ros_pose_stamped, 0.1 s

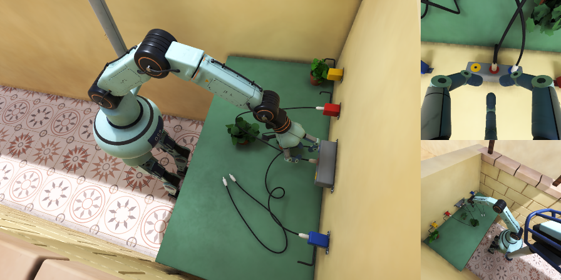R 747 -48 213, 58 -9 -81, 41 89 20, 33, tips 0 -24 133, 21 13 133, -21 13 133. Base. Camera 654 -472 1043, -26 42 -87, 95 28 -15
pose: {position: {x: 0.7472, y: -0.0480, z: 0.2132}, orientation: {x: 0.232, y: 0.922, z: 0.029, w: 0.307}}
gripper: {position: 0.0328}
thumb: {thumb_x: 0.0000, thumb_y: -0.0242, thumb_z: 0.1327}
index: {index_x: 0.0209, index_y: 0.0126, index_z: 0.1325}
middle: {middle_x: -0.0213, middle_y: 0.0126, middle_z: 0.1325}
base: {forward: 0.0000, left: 0.0000, turn_left: 0.000}

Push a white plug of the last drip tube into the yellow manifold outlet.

pose: {position: {x: 0.7369, y: -0.0510, z: 0.2112}, orientation: {x: 0.214, y: 0.925, z: 0.015, w: 0.314}}
gripper: {position: 0.0330}
thumb: {thumb_x: 0.0000, thumb_y: -0.0240, thumb_z: 0.1324}
index: {index_x: 0.0207, index_y: 0.0125, index_z: 0.1324}
middle: {middle_x: -0.0212, middle_y: 0.0126, middle_z: 0.1326}
